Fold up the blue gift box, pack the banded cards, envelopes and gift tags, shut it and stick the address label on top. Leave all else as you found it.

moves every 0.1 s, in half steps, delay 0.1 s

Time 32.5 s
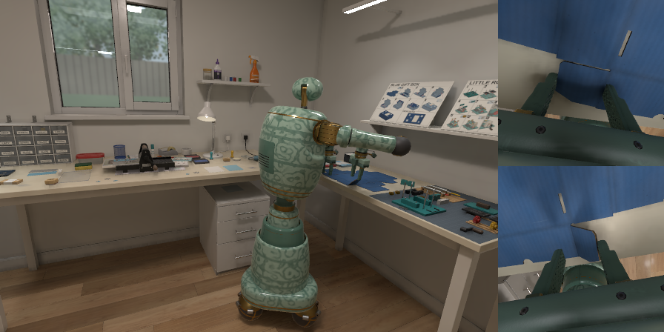C514 R660605629496599512537513408031e673545551 L636619687502600496537496407062e587552742

R482502540523500510500
R479518546521500510500
R477534550517500508500
R480552542e495552532
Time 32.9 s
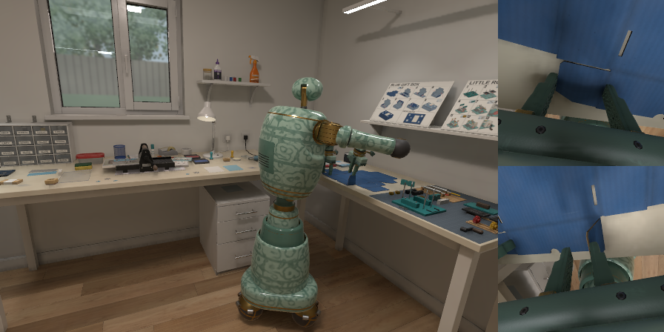C514 R656603638490596527535529411023e672547551 L636619687502600496537495407061e587552742

R485562533500500500500
R489548525494500497500
R492542517492500495500
R497528508 L503502492
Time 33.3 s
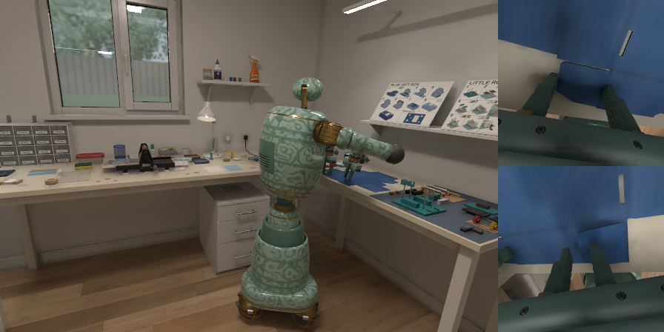C514 R653615645490596525535528411025e671556559 L636619686502600495538495407061e587552742

L505500486
L506500482
L506498480
L506492482
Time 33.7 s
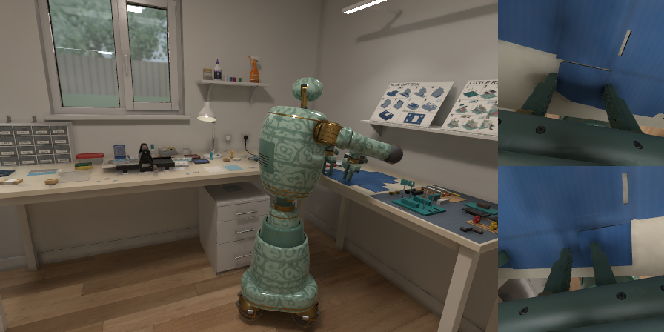C514 R653616645491597524536525410026e671556561 L637619685502600496537495407062e588552741

R498510504502500502500 L506482484
L506472484
L508464481
L511458475492500495500
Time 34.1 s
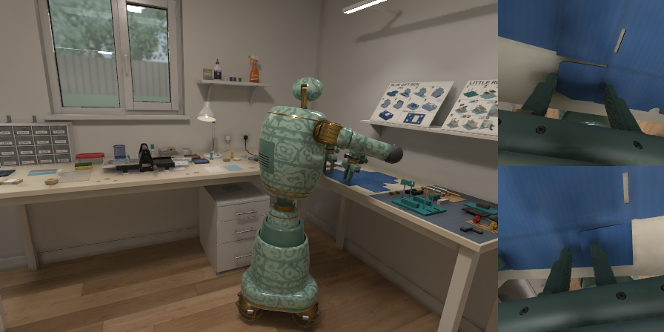C514 R653616645491597523536524410026e671556561 L637615685501600496537496407062e589550741

L511458471486500495481
L511464469481500492500e487504507
L514472463475502489478
L513486465475500491500
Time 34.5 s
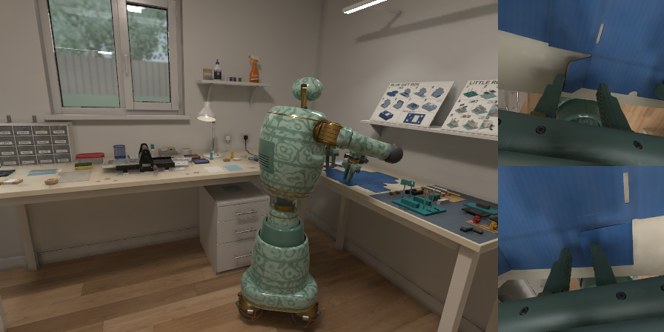C514 R653616644492597523536524410026e671556561 L639605680505599489537488408030e589546741

L516502461477500492500
L519516454479500492500
L519532450480500494500
L516550455490500497500
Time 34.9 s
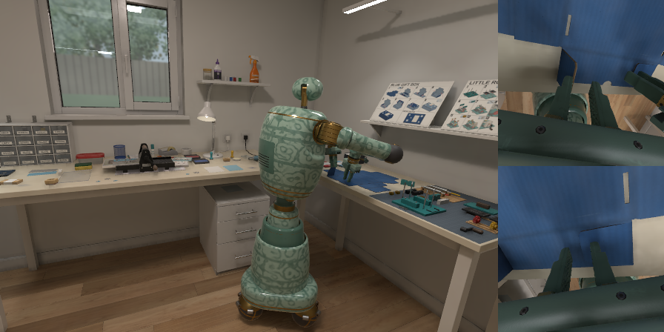C514 R653616644492597523536524410026e671556561 L643604671511596474536472411023e589549741

L513558467500500500500
L511546475506500501500
L506544482508500503500
L503530492506500503500
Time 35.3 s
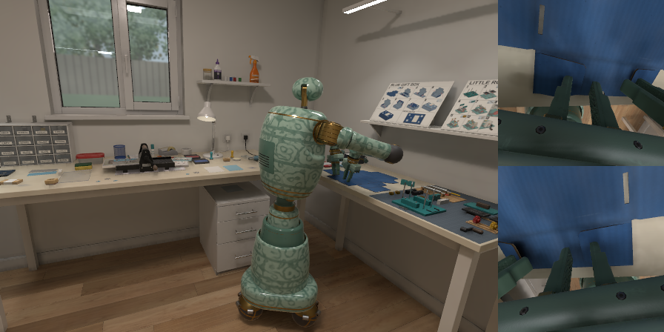C514 R653616645491597523536525410025e671556562 L645615664510596475536473411025e593556736

R498504502 L500506498
R501484494508500505500 L497482508494500497500
R506460484514500505500 L494456518486500495500
R517448472 L495448534
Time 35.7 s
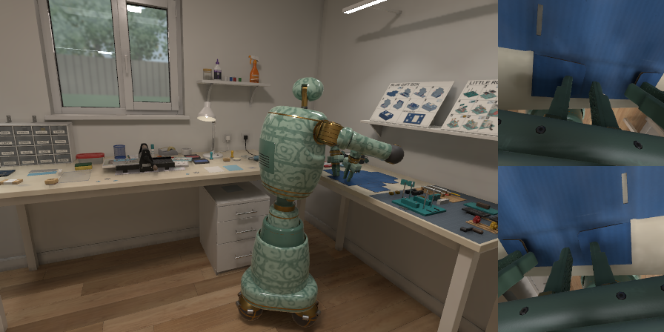C514 R653614644489596526535528411025e671556560 L645614665510596474536472411025e594557735

R528456465500500500500 L498456544500500500500
R544474464492500497500 L507474555508500503500
R557488467488500497503 L518488562512500505503
R574502485490500497500 L542502562510500505500
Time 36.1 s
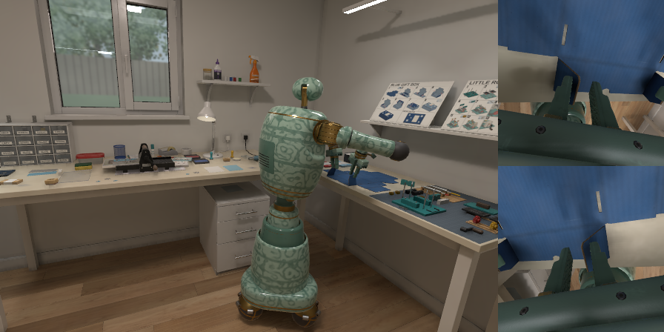C514 R661606637490596526536528411025e672550551 L645606675511596475536472411026e589551741

R588510503492500497510 L567510559508500503510
R598516508490500497500 L576516560510500503500
R600516504488500495511 L576516564512500505511
R599516500487500493500 L574516566514500505500
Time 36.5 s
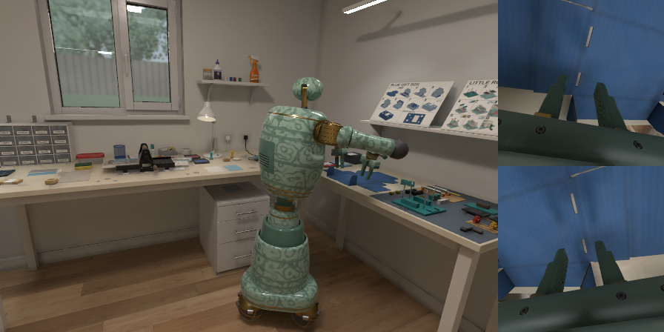C514 R680608637492598519536521409048e672549554 L659608688507598481537480409049e593550738

R597516499485500492511 L572516567516500504511
R598518502485500492500 L572518567516500504500
R592518501487500493500 L568518563514500503500
R558524500492500495500 L542524540510500501500
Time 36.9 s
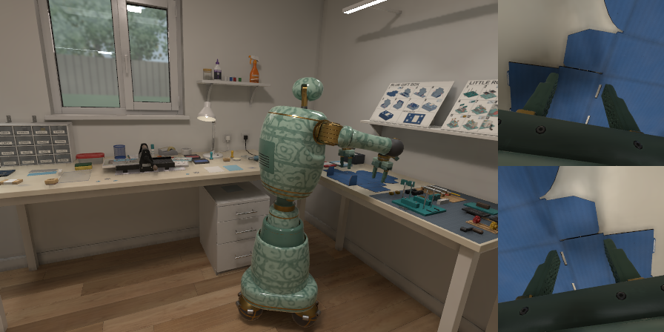C514 R701612638496600509537510408060e673549566 L675612703503599490537490408060e602550730

R520532498 L515532516
R500530500 L502532500
R496524504 L501524494
R495516508 L501516492
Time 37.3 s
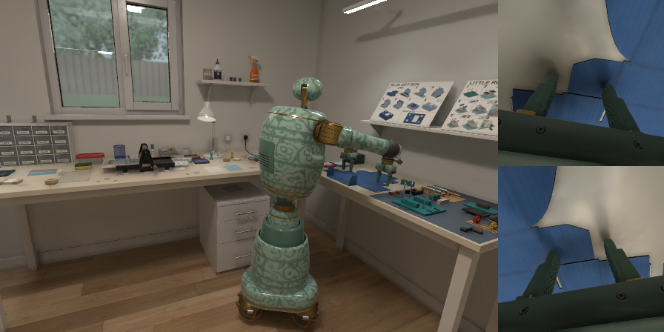C514 R706618638497600507537508407060e672552572 L679618706503600493537493407060e606552725

R495508508 L503508492
R495506508 L503506492
hold
hold
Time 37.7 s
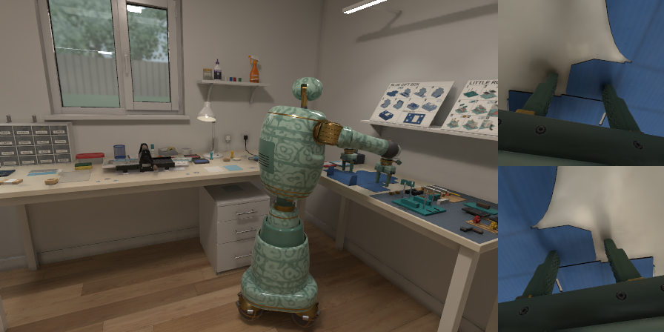C514 R706619638498600506537506407060e672552573 L679619706503600495537494407061e607553724

R496504520 L510504485
R495502530 L516504479
R495502528 L514504483
R496500518502500500500 L509504491
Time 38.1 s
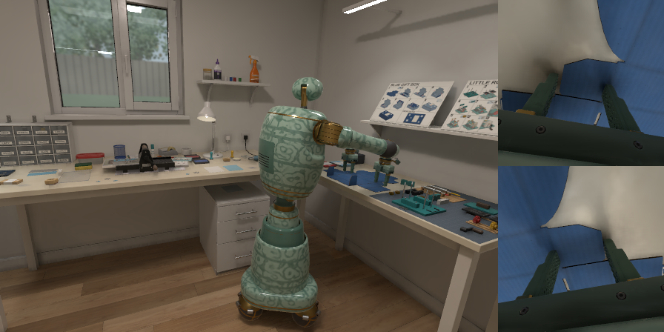C514 R705619642498600506537506407060e672553576 L680619704502600495538494408060e608553722

R497494512
R497484512 L505504492
R495472514
R494464516
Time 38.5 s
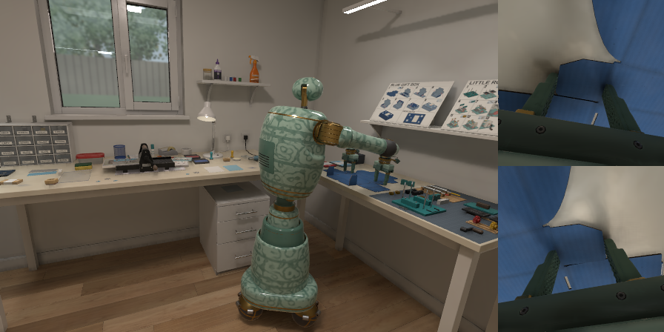C514 R705617642498600505537506407061e672552577 L680619704502600496538495408061e609553721

R492460521508500503500
R489458527512500505482
R487460529517500508500
R487468531521500508466 L505504490496502500500
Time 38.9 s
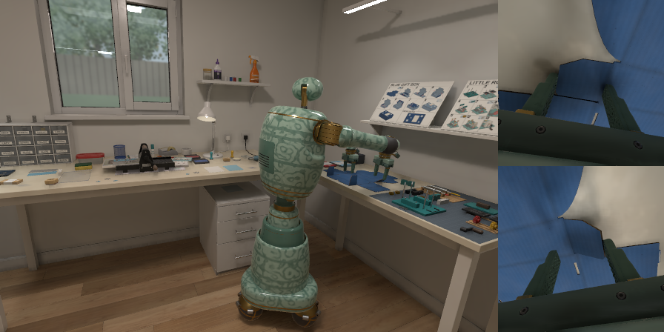C514 R704608645497600509537510407045e672548577 L680619704502600496538495408061e609553721

R485486535523500510500 L505504488
R482504540521500510500
R481520546519500508500
R479536552517500508500
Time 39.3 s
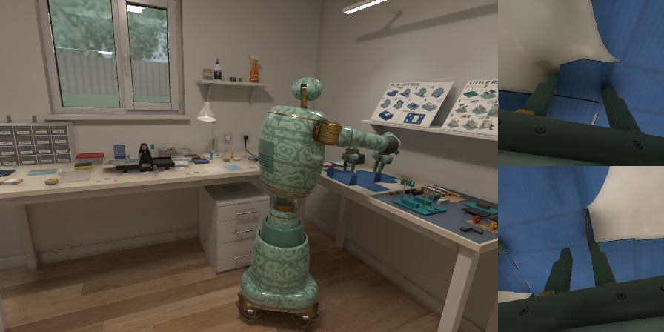C514 R701603653491597524536526410025e673548575 L680619704502600496538495407061e609553721

R482554544
R487564531500500500500
R489546527494500495500
R492542517490500495500
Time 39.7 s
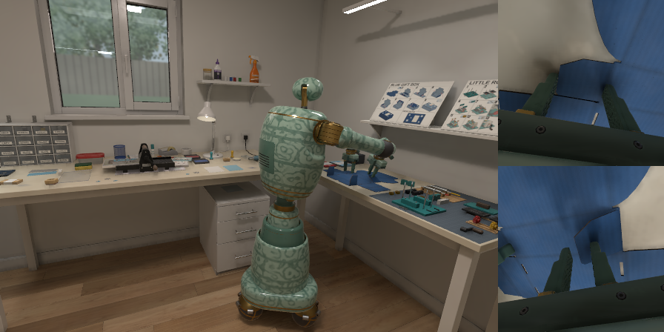C514 R697612661489595528535530411025e670554581 L681619704502600496538495407061e609553721

R497528510 L503502488
L506500484
L506500480
L508498479
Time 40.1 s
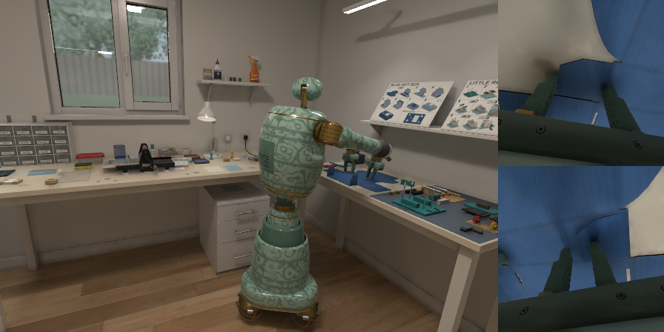C514 R697616663491597524536525410026e669555586 L681619703502600496537495407061e610553720

L506492480
L506484482
L506472480
L508464479
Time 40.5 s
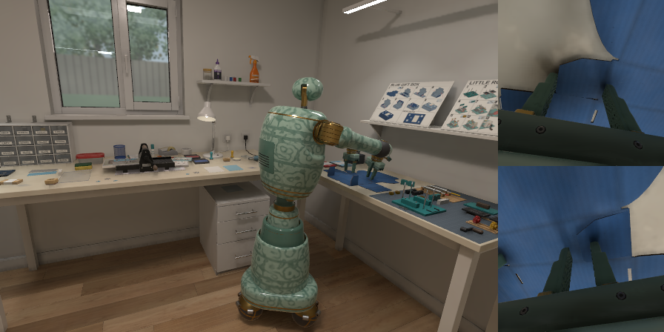C514 R697616662491597523536525410026e669555586 L681617702502600496537496407061e610552720

L509460473492502497500
L511458469486502495482
L511462467481500492500
L514470463475500489472
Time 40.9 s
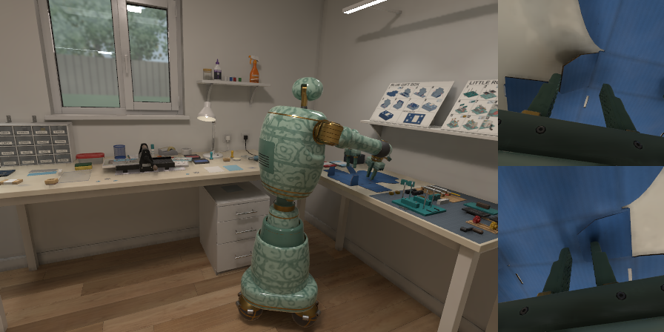C514 R698616662492597523536524410026e669555586 L682608699504600492537491408045e610549721

L514488461475502491500
L514504457477502494500
L517518451480500494500
L519534448482500494500
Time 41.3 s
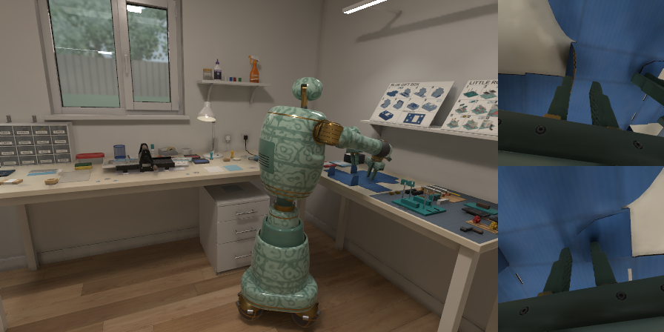C514 R698616662492597523536525410026e669555586 L686603691510597477536475410025e610548722

L514550455
L511556465500500502500
L511546475506500503500
L508544481508500503500
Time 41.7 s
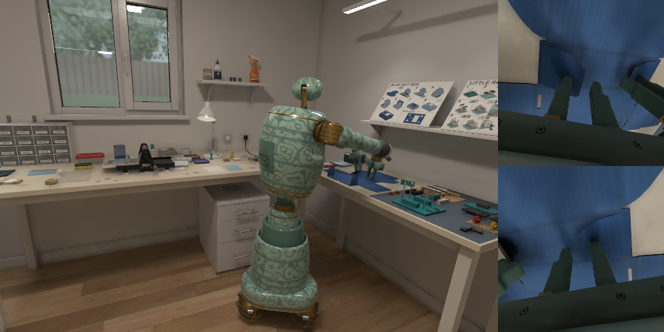C514 R697616663491597523536525410025e669555586 L689612683510596473535471411025e612554716

L503530490506500501500
R496504500 L500506498
R499484494508500505500 L497482508494500497500
R504460482513500507500 L492458517488500497500
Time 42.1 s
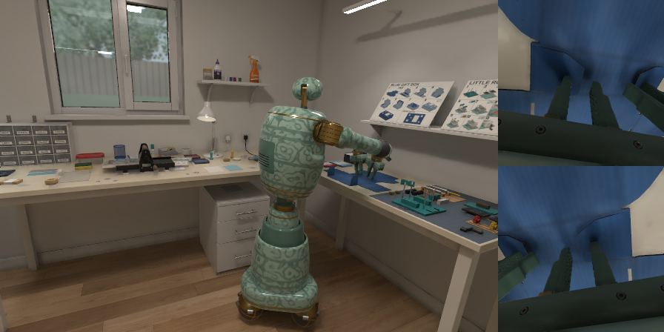C514 R697616663491597524536526410025e669555586 L689616681510597476535474410025e614556712

R505448466 L479448528
R501456454500500500500 L467456533500500500500
R492472443492500497500 L456472536508500503500
R482486438488500495503 L444486535510500505503
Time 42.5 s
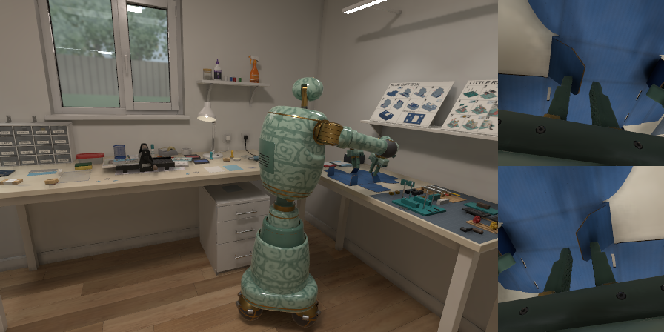C514 R698607655489595528535530411025e672552576 L685607687511596473535471411025e609553721

R464502436490500497500 L430500521508500505500
R454510435492500499510 L420510514506500505510
R467516424490500497500 L424516533510500505500
R488516414488500497511 L434518556512500505511e453490544
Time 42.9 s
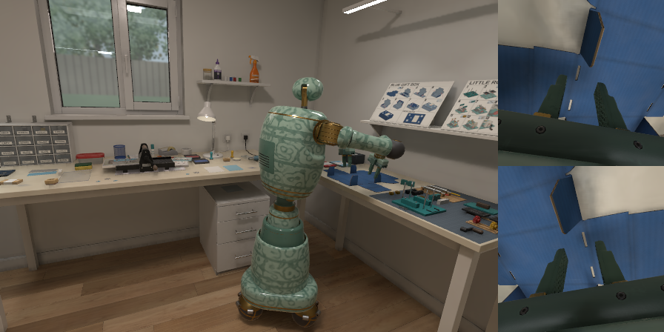C514 R691607641492597521536523409038e673550562 L670607692509597479536477410038e600551732

R501516410486500497500 L439518568513500507500
R505518408484500496511 L441516571513502507511
R507516408484500496500 L443516571513502507500
R506518414486498497500 L445518565512500505500
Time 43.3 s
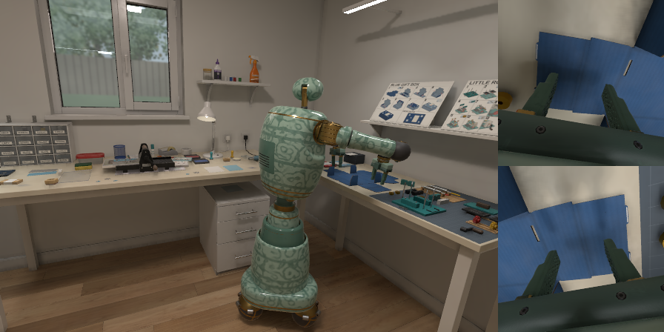C514 R691611622496599512536513408060e671550548 L657611707505599489536488408060e589550741

R504526444490498497500 L464526543508500505500
R500532478 L486532517504500502500
R500530500 L500532500
R499526506 L503526494
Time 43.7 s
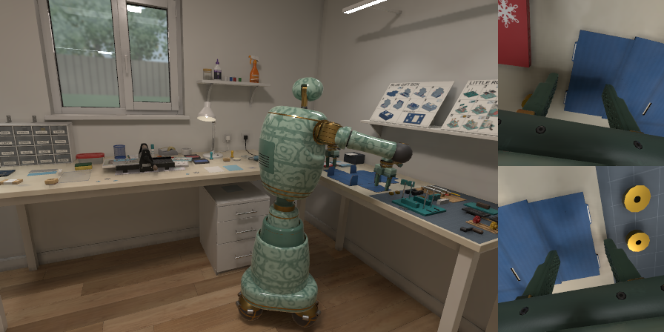C514 R692617612497600506537507407060e669551541 L651617714503600494537493407060e582551744

R495516508 L503514492
R495506508 L503504490
L503504492
hold
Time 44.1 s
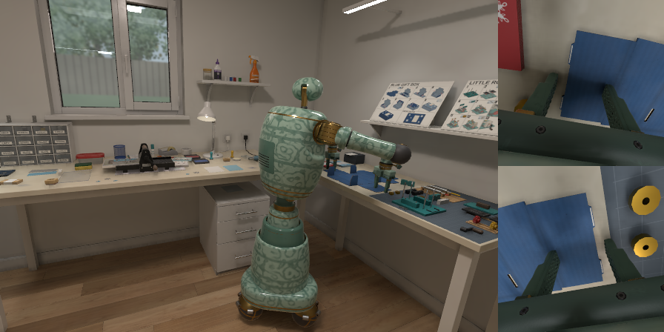C514 R692619613498600505537506407061e669552543 L652619713502600495537494407061e584553743

hold
R496502516 L505504486
R496502524 L508504481
R496502522 L508504483496498500500
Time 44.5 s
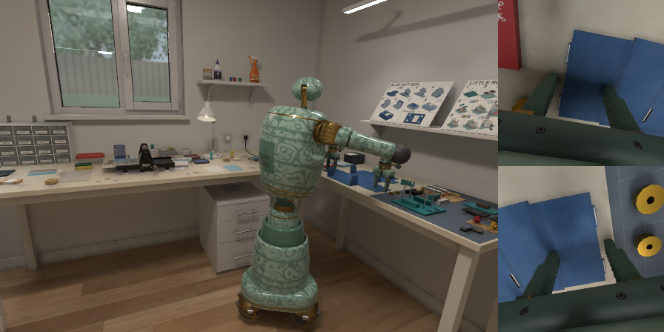C514 R691619615498600505537506407060e669552544 L652619712502600495537495407061e584553743

R498500516 L505504486
R499492512
R497482510
R495470510 L503502490496502498500
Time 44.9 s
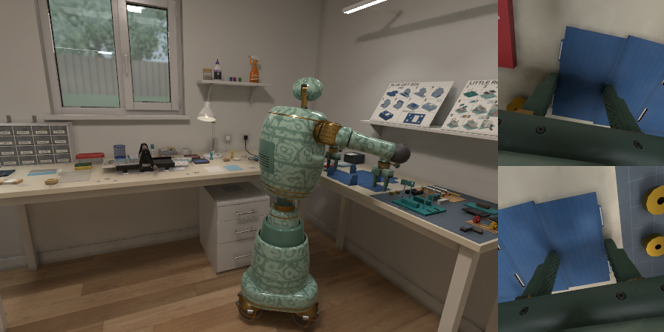C514 R691618617498600505537505407061e670552546 L652619711502600496538495408062e585553742

R495462514
R492456521508498503500
R489454527512500505482
R489456529518500506500
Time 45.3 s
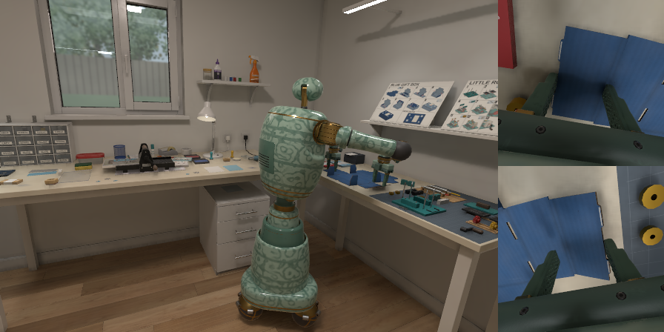C514 R690610619497600507538508408061e671549546 L652619711502600496538495408062e585553742

R485464535523500508474
R482480536523500510500
R482496540521500510500
R479510550519500508500
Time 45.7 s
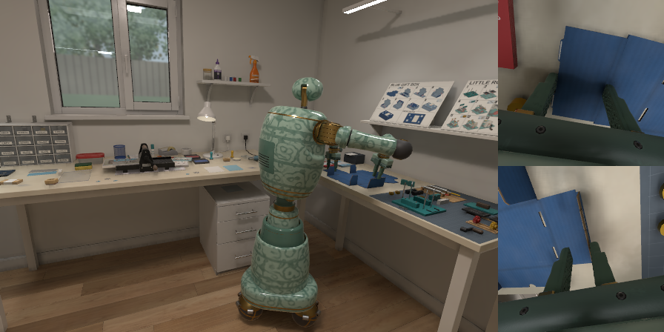C514 R688603625492598520537522410025e671547545 L652619712502600496538495408062e585553742

R476526556517500508500
R479546548e501526528
R487558533500500500500
R490558523494500495500
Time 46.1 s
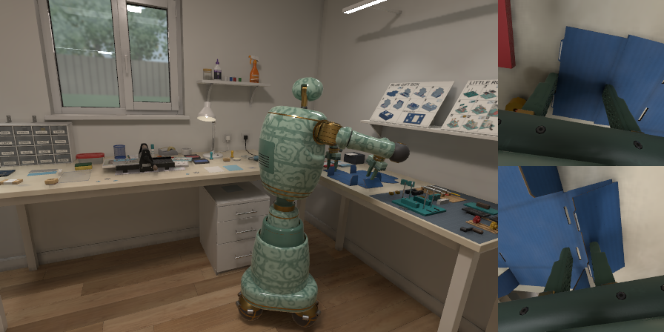C514 R683609635488595529535531412025e671552549 L653619711502600495538495408061e586553742

R492554517492500495500
R495536510494500497500 L503502490
L505500486
L506500482
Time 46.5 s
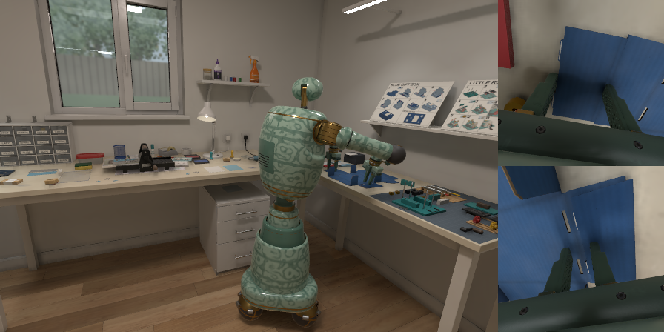C514 R682617638491597524536525410025e671555555 L653619711502600496538495408062e586553742

L508498481
L508490479
L508480481
L508470481
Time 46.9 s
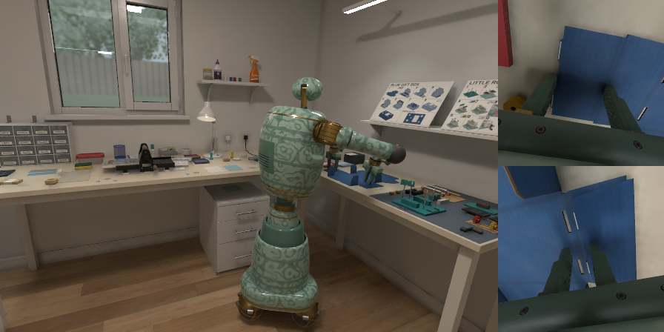C514 R683617638491597523536524410026e671555555 L653618710502600496538496408062e586552742

L508462477
L511456471490500497500
L513454467486500495481
L513458465481502492500
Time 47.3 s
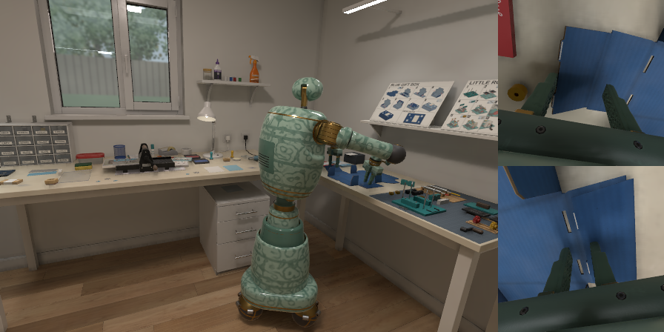C514 R683617638492597523536524410025e671555555 L654610708503600494538493408062e587548742

L513466465477502492465
L514484461475500491500
L516496457477500492500
L519510450481500492500
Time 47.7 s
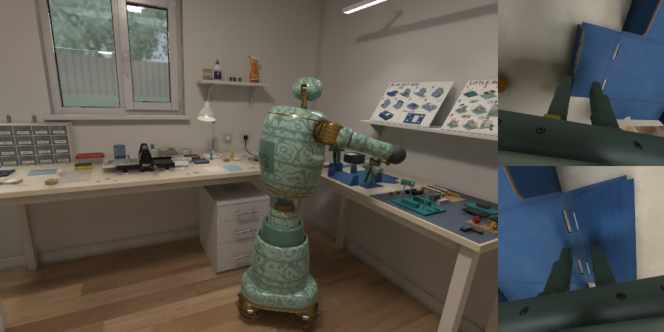C514 R683617638491597523536525410025e671555555 L657603700508598480537479410025e587547743

L522524444482500494500
L519542452490500497500
L513554465500500500500
L511558475506500503500
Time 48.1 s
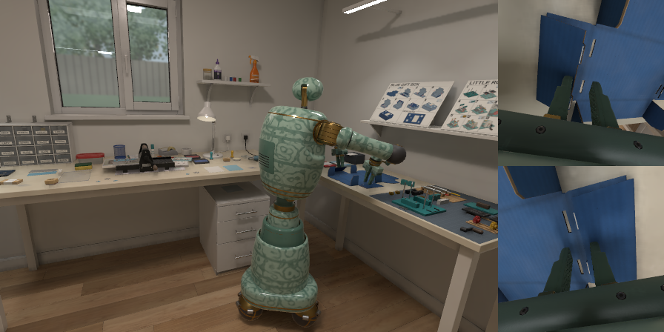C514 R683617638491597523536525410025e671555555 L661609690512595472536470412025e589552740

L508556483508500505500
L503536492506500503500
L500514498
L500510498
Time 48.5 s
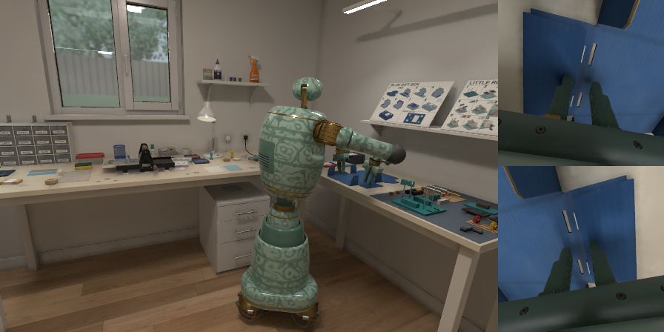C514 R683617638491597523536525410025e671555555 L662617688510597477536475410025e593556736

hold
hold
R501480494508500505500 L497478508492500497500
R506452482513500507500 L492450519486500495500
R513442469 L487440533
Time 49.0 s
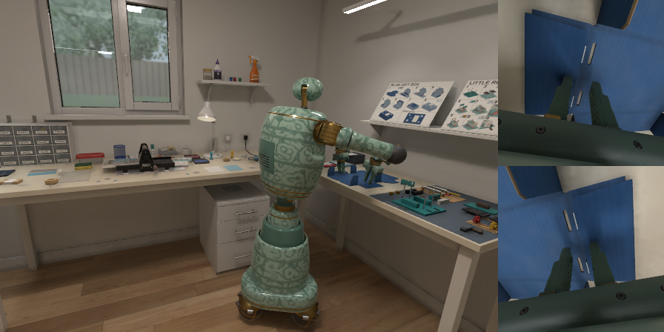C514 R683614637490596526536528411024e671555554 L662614689511596474536472411025e593556737

R514452457502500500500 L482452540500500500500
R519470452492500497500 L479472546508500505500
R518488456486500497525 L481488546511500507525
R508506479482500494500 L490508523517500508500
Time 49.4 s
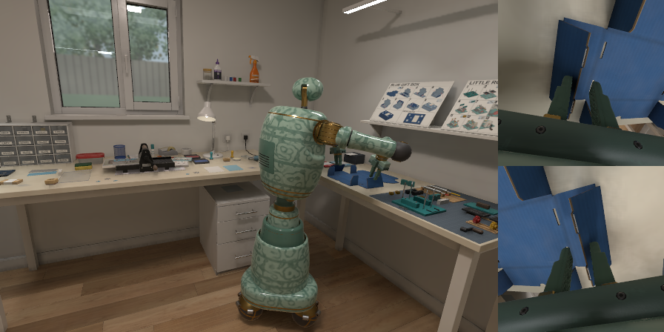C514 R687606628490596525536527411027e670550546 L658606698510596475536473411025e587551742

R498522502479500492532 L500522496521500508540
R494530516477500490500 L508530483521500508525
R494532516479500490500 L508532485521500508500
R495532510 L503532490514500505500
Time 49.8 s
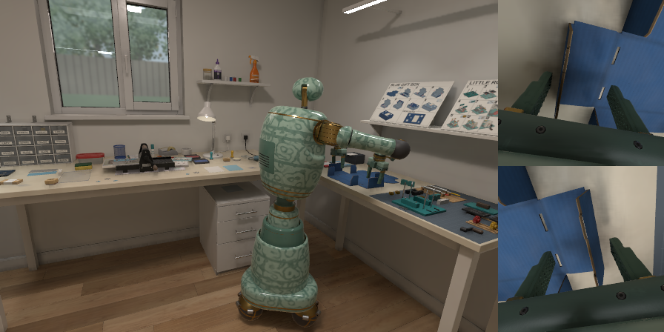C514 R687611629496599510537511408074e672548551 L658611697504599490538489408075e591549739

R496534502496500498500 L498534496
R496532500 L498532498
R498524502 L498526498
R498514504 L500514498
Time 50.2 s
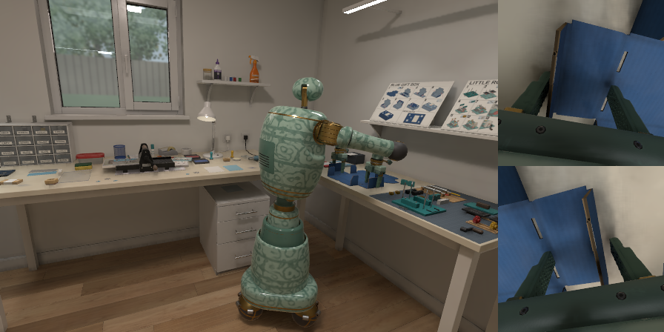C514 R686618629498600507537507407074e672551556 L658618696502600494538493408075e595552736

R497508506 L503506494
R495502514 L506502484
R489502525 L509502475
R490502523 L508502479
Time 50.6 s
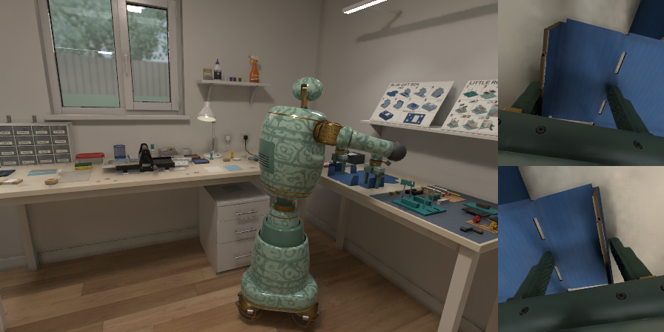C514 R685619631498600506537506407076e672552557 L659619695502600494538494408076e596553735

R490500521 L508500479
R490494521502498502500 L506494478500502500500
R490486521500498500500 L506486478502502500500
R488476523496500500507 L506474477504502502507
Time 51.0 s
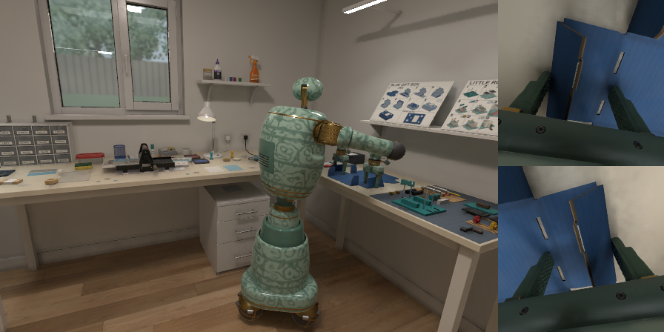C514 R686619632499600502538502407077e672552560 L660619694501600499538499408078e598553733

R485468527496500498500 L507468471504502502500
R483466532494500497500 L510466465504500502500
R480466538496500498500 L512468461504502502500
R480472542500500500500 L514474457500502500500
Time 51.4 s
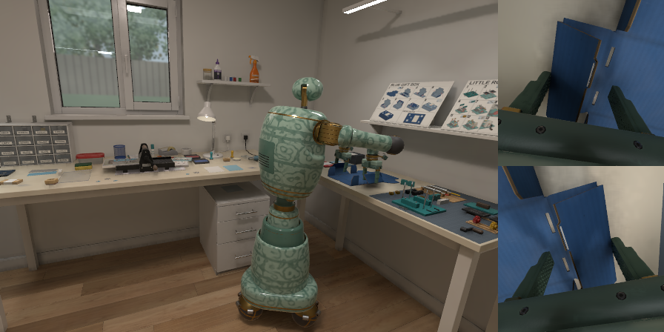C514 R685611634504600492537491408078e674546566 L661611692497600508538509408078e603547730

R480482540504500502500 L514482457496502500500
R487494527504498502510 L509496469
R499496506 L501500488
R508494479502500500490 L490496517
